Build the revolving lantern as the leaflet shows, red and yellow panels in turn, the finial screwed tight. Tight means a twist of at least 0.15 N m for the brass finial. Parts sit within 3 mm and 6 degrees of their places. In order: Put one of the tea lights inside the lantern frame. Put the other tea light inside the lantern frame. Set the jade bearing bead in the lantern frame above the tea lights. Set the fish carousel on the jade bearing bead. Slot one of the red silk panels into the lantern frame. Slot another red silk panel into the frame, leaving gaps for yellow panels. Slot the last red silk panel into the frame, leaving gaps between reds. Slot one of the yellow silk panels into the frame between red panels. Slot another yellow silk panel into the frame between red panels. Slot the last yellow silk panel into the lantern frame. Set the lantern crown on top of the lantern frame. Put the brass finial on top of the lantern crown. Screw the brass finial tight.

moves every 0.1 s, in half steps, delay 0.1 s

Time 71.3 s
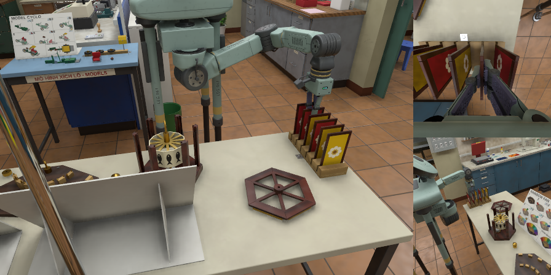C532 R589622481500600500482500598004e561576565

R478418495500516500500
R447426489500522500500
R417444483500524500500
R400460480501524502500
R396464480501526502500
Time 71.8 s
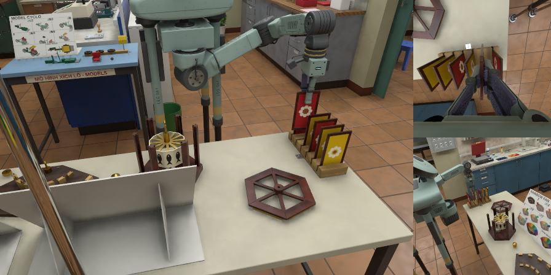C532 R576605478501600500498500600004e559568563

R396466480501526502500
R393466479501526502500e503490474
R395468478501524502500e511500462
R395468478499524503500e512500455
R393466479499526503500e514502445
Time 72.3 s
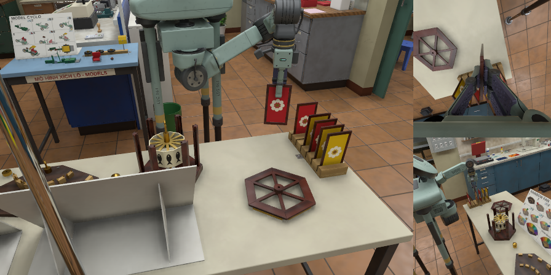C532 R549596472501600500521500598004e560566555

R393466479501526502500e510496436
R395466478501524502500e508494426
R395466478500524500500e506494418
R396466480500526500500e498484419
R395466478501526502500e489478415
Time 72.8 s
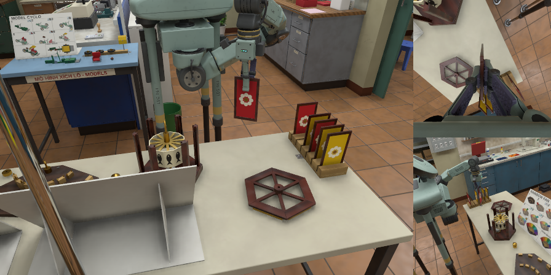C532 R525588467501600499540500592004e561564541

R393466479501524502500e479472417
R395466478499524503500e471464423
R393466479498526501500e466466417
R398468479498526501500e461468417
R402480479501526502500e458472424
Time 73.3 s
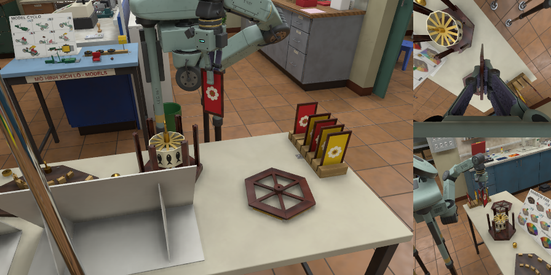C532 R497579462501600499560500580004e555556519

R412492481501526502500
R442510489499520503500
R475524494498512501500
R495524498498506501500
R500514500500504500500
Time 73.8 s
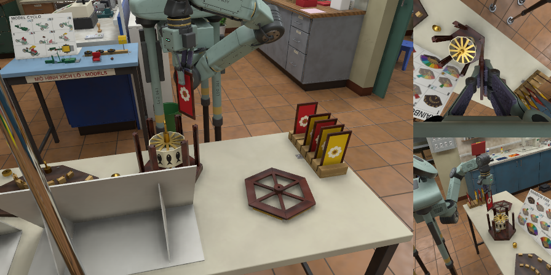C532 R479579458500600499575500567004e548553505

R500506500
hold
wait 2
R500500500
R500502500
R499504498
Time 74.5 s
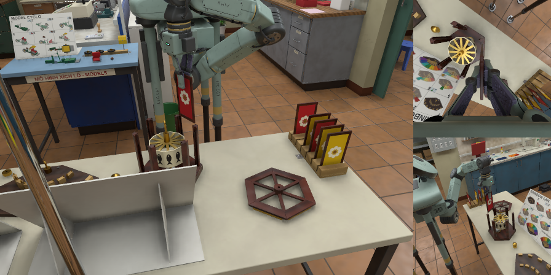C532 R479580458500600499575500566004e549553504

R500506500
R500508500
R500508500
R500508500
R500506500
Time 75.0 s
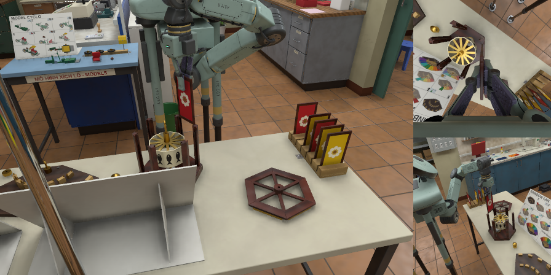C532 R479582458500600499575500566004e549554504

R500504500
hold
hold
hold
R500518500
R500542500
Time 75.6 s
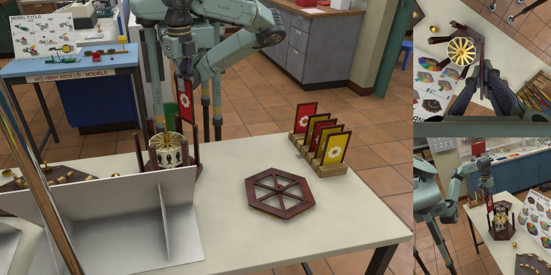C532 R479583458500600499575500566004e549554504

R500570500e519526502
R500590500e521532503
R500600500e522536501
R500600500
R500594500
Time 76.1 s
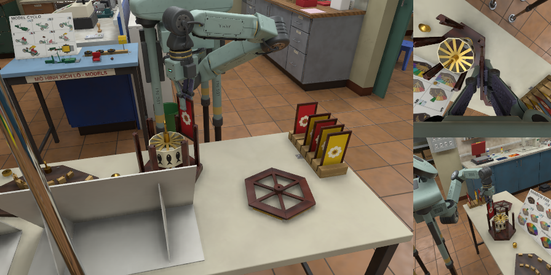C532 R479601458501600499575500566004e553561504

R500584500
R500560500
R500536500500500500510
R500516500500500500508
hold
